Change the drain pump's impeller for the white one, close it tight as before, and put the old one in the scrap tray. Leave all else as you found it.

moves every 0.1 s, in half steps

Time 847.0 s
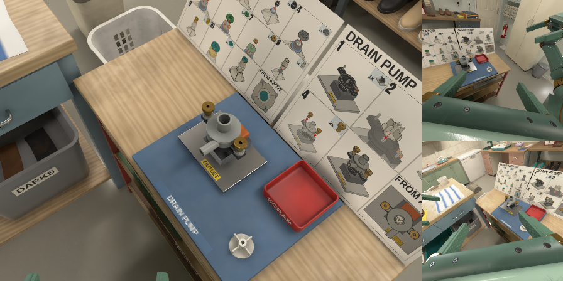C559 R477601270497551586600501503110e530623211 L418611299590543504501506400110e334639335

hold
B501500500
B503499499
R500500500 L500500500 B506497497
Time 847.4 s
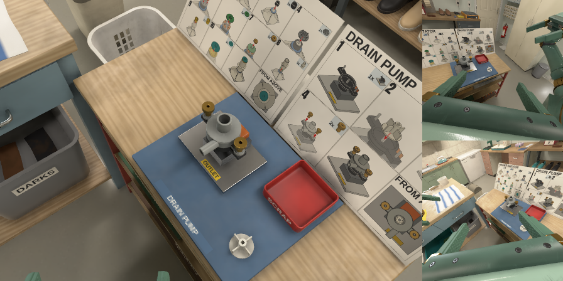C559 R478601270497551586600501503110e531623211 L419611300590543504501506400110e335639336

B509496495
B512495494
B515494493
B518493492
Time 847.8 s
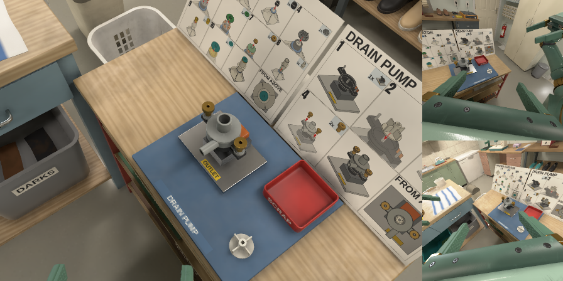C559 R484601272499551586600501501110e535623212 L425611303590543502499506400110e341639340

B520492491
B521491490
B523490489
B525490489
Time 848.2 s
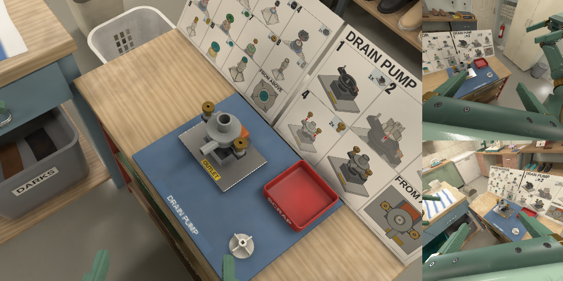C559 R494601276502551586600501498110e543623214 L437611308590543499496506400110e353639347

B525490488
B525489488
B525489488
B525490488
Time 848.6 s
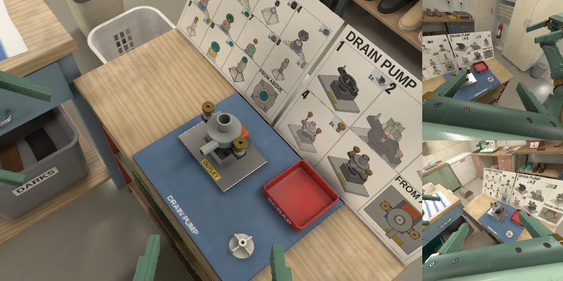C559 R506601279505551586600501494110e553623215 L450611313590544496493506400110e368639356

B525490489
B523490489
B521491490
B520492491
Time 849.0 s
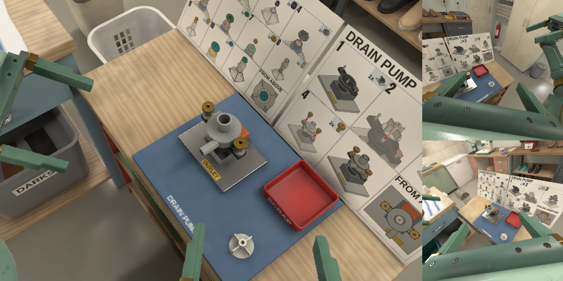C559 R517601282507551586600501491110e561623217 L462611318590544493489506401110e381639363

B518493492
B515494493
B512495494
B509496496
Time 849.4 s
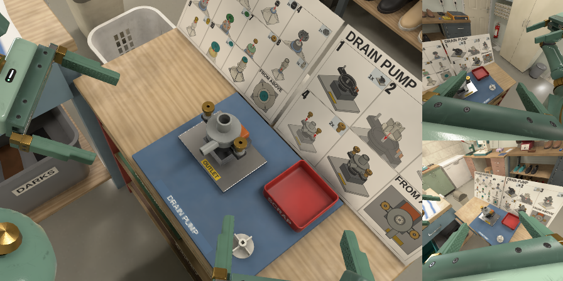C559 R524602283509551586599501489110e567623217 L469612321590544491487506401110e390639368

B506497497
hold
hold
hold
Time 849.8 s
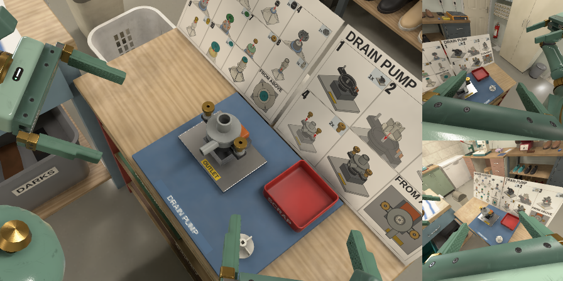C559 R525601283509551586599501489110e569623217 L470611321590543491487506401110e392639368

hold
hold
L508512512506502507496
L517528527509504515488
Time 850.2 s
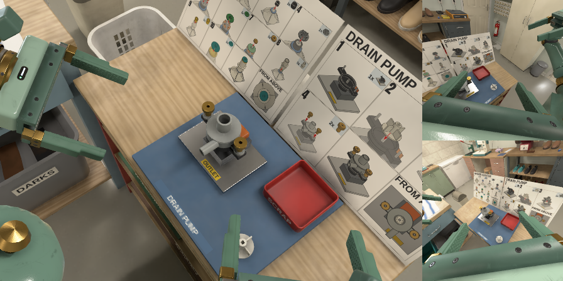C559 R525601283509551586599501489110e569623217 L472613323588547491486508401098e392639368

L527542543514508524500
L533552554518510528493
L535558559519510530500
L536558562519510532492
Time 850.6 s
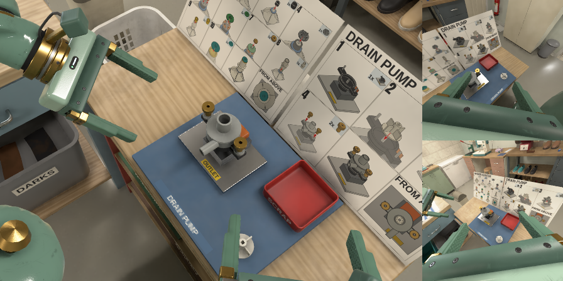C559 R525601284509551586599501489110e569623217 L479625334575565492476516404083e392638368

L536558562519512532500
L536558562519514532492
L536558562516516533500
L534556561516516533492
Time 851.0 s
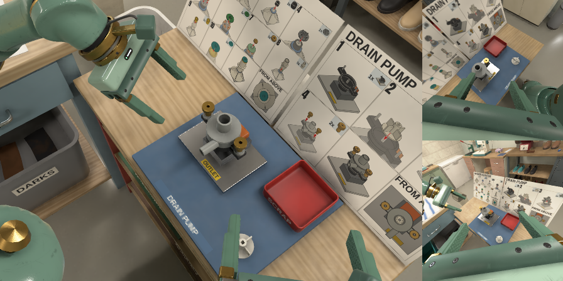C559 R525601284509551586599501489110e569623217 L487638348556583493460519410067e397634368

L534558561516516533500
L536556562514516532492
L536556562512518532500
L535554559512518532492
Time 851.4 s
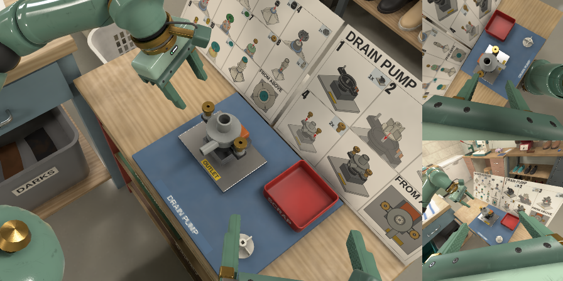C559 R525602284509551586599501488110e569623217 L494651361533594495444516418051e408629367

L535554559511518533500
L535554559510518533494
L528556550509518530500
L520554539508516527497
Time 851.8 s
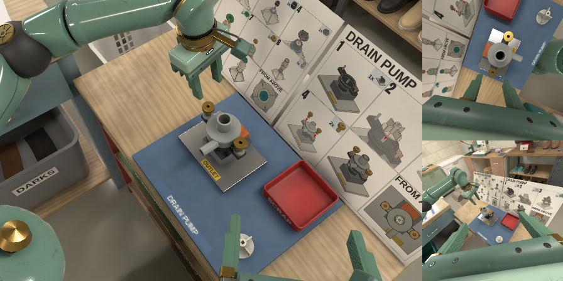C559 R525602284509551586599501488110e569622217 L501663373509600498431505428042e424624362

L510544522506512522500
L501532507505508513500
L498516499504504506500
L498504499501502503500
